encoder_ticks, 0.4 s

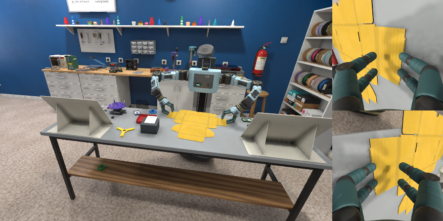R joints 91 62 -103 86 129 -66 -79, 505 -236 30, -1 61 -79, -1 79 61, 41, tips 19 -29 131, 19 29 131, -19 28 131, -19 -29 131. L joints 85 64 -95 88 125 -67 -76, 501 237 30, 1 -61 -79, -1 79 -61, 40, tips 18 28 131, 19 -28 131, -19 -28 131, -19 28 131. Torso joints 543. Base. Camera 1760 105 637, -87 -26 -42, -30 96 2
3081,2756,881,3031,3514,1292,1154,41,19,-29,131,19,29,131,-19,28,131,-19,-29,131,3014,2778,968,3053,3471,1282,1189,40,18,28,131,19,-28,131,-19,-28,131,-19,28,131,543,0,0,2048

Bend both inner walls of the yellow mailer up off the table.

2986,2776,945,2955,3691,1262,998,35,19,-25,131,19,22,130,-19,21,130,-19,-23,131,2929,2794,1025,2979,3646,1262,1034,40,18,29,131,19,-28,131,-19,-28,131,-19,28,131,542,0,0,2048
